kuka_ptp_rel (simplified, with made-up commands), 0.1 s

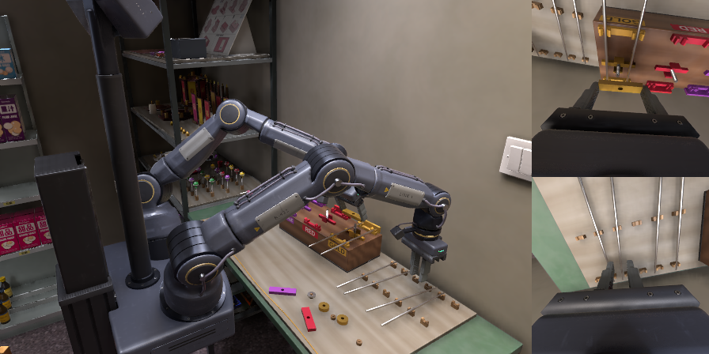R joints 7 55 -14 52 -8 68 -3, 623 -358 896, 0 1 -100, 14 99 1, 23. L joints -32 61 11 63 -53 58 68, 605 -111 981, 46 4 -89, -10 99 0, 76. Torso joints 518. Base. Camera -138 -882 1522, 45 81 -37, 87 -50 -2

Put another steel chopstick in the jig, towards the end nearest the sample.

L: PTP_REL {A1 0.03, A2 0.55, A3 -0.16, A4 -0.05, A5 -0.23, A6 -0.45, A7 -0.13}
L: GRIP(66.3)
